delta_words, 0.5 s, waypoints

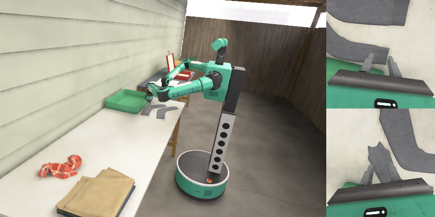R 78 753 1991, 1 100 0, 26 0 -96, 40. L -64 755 1744, 1 100 0, -14 1 -99, 40. Base. Camera 845, 4 40 92, 100 -10 0

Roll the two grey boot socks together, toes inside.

R left 23 down 70 near 3 ccw 11 open 1 L left 27 down 69 near 2 ccw 2
